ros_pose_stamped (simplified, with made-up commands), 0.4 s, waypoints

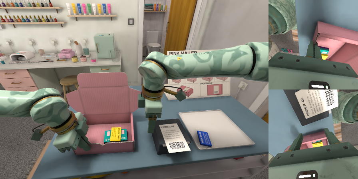R 458 -57 974, 1 0 -100, -100 1 -1, 75. L 395 172 907, 2 -27 -96, 100 6 0, 2. Base. Head 0 35. Camera 164 0 1311, 83 0 -56, 0 -100 0
right_pose: {position: {x: 0.4578, y: -0.0575, z: 0.9735}, orientation: {x: -0.703, y: 0.711, z: -0.002, w: 0.003}}
right_gripper: {position: 0.0746}
left_pose: {position: {x: 0.3951, y: 0.1718, z: 0.9068}, orientation: {x: 0.679, y: 0.721, z: -0.092, w: 0.099}}
left_gripper: {position: 0.0023}
base: {forward: 0.0000, left: 0.0000, turn_left: 0.000}
head: {pan: 0.000, tilt: 0.612}

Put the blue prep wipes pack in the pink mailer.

right_pose: {position: {x: 0.4591, y: -0.2151, z: 0.9695}, orientation: {x: -0.660, y: 0.751, z: -0.003, w: -0.002}}
left_pose: {position: {x: 0.3950, y: 0.1718, z: 0.9073}, orientation: {x: 0.679, y: 0.721, z: -0.092, w: 0.100}}
left_gripper: {position: 0.0004}
base: {forward: 0.0000, left: 0.0001, turn_left: 0.000}
